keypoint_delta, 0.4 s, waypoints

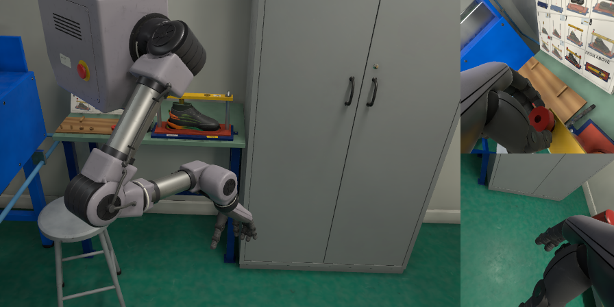R 25 809 883, -14 96 -26, 63 29 72, 96, tips 15 -12 123, 26 105 124, 5 106 125, -16 106 122, -40 102 103. L -287 695 1713, 0 100 1, 98 0 -20, 29, tips 14 -24 124, 22 -68 125, 5 -68 124, -11 -40 64, -27 -38 58. Base. Camera 1691, 2 51 86, 100 -4 0

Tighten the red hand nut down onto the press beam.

R500500500t500500500i500500500 L500500501477500487523500511t504471490i499515496m500514495r500500496l500500497 B500500500
